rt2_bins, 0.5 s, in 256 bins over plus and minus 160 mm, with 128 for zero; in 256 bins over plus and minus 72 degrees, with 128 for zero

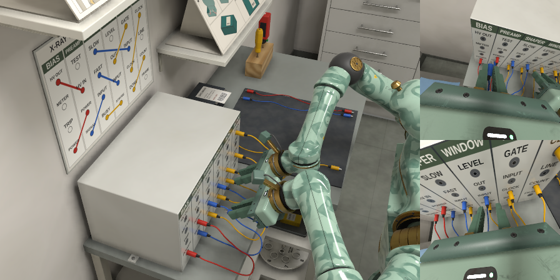R 576 93 980, 77 0 -63, -1 -100 -1, 26. L 526 286 1063, 77 1 -64, 1 -100 -1, 12. Base. Camera 312 975 1891, 29 -71 -65, -93 -38 0

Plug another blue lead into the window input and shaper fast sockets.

0 95 65 183 128 129 129 195 141 60 97 128 128 128 254 128 128 128
